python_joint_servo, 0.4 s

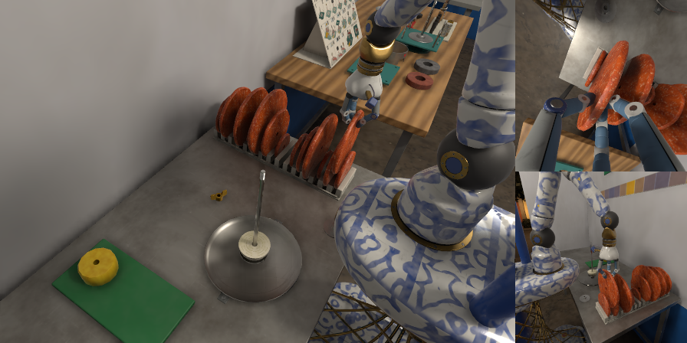R joints 30 14 -12 130 3 37 -43, 312 -220 241, -1 -1 -100, 100 -2 -1, 4, tips 0 -17 146, 5 4 146, -6 5 143. Torso joints 591. Base. Camera 173 558 767, 33 -62 -71, -85 -53 7
arm.servo_j([0.524, 0.236, -0.202, 2.272, 0.059, 0.643, -0.749])
arm.gripper.move(0.004)
arm.move_thumb(0.000, -0.017, 0.146)
arm.move_index(0.005, 0.004, 0.146)
arm.move_middle(-0.006, 0.005, 0.143)
torso.move(0.591)
base.move(0.000, 0.000, 0.000)

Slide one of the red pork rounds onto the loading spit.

arm.servo_j([0.539, 0.296, -0.192, 2.298, 0.084, 0.557, -0.776])
arm.gripper.move(0.016)
arm.move_thumb(-0.001, 0.008, 0.131)
arm.move_index(-0.015, -0.016, 0.128)
arm.move_middle(0.016, -0.009, 0.125)
